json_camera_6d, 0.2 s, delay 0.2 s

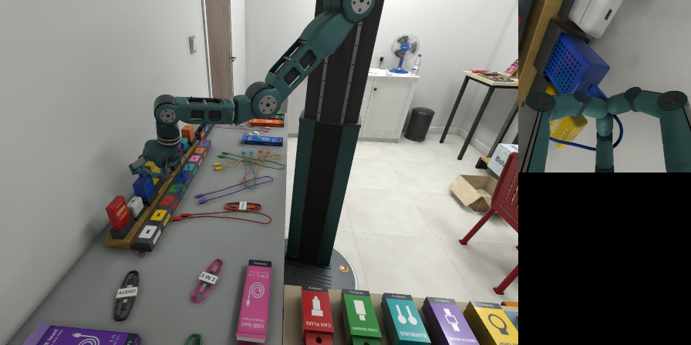R -367 -2 833, -75 50 43, -65 -65 -39, 1, tips 0 -5 134, 9 5 136, -9 5 137. Base. Camera 580, 1 -85 -53
{"arm": {"position": [-0.367, -0.002, 0.833], "rotation": [-0.085, 0.575, -0.814, -0.654, -0.648, -0.390], "gripper": 0.001, "thumb": [0.000, -0.005, 0.134], "index": [0.009, 0.005, 0.136], "middle": [-0.009, 0.005, 0.137]}, "base": [0.000, 0.000, 0.000]}

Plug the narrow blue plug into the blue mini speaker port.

{"arm": {"position": [-0.365, 0.010, 0.842], "rotation": [-0.085, 0.578, -0.811, -0.661, -0.642, -0.388], "gripper": 0.023, "thumb": [0.000, 0.015, 0.116], "index": [-0.019, -0.011, 0.103], "middle": [0.020, -0.012, 0.103]}, "base": [0.000, 0.000, 0.000]}
